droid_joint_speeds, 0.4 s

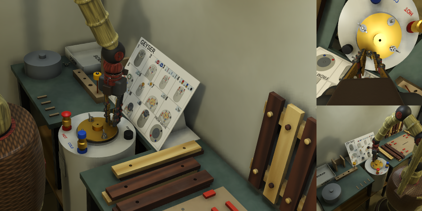R joints -9 9 42 103 0 26 149, 480 71 67, 0 0 -100, -65 76 0, 23. Torso joints 262. Base. Camera 5 -1181 986, 40 75 -54, 90 -43 7

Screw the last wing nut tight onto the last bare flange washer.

[-0.08, -0.15, -0.09, 0.07, -0.01, 0.18, -0.22, 0.82, 0.000, 0.000, 0.000, 0.000]
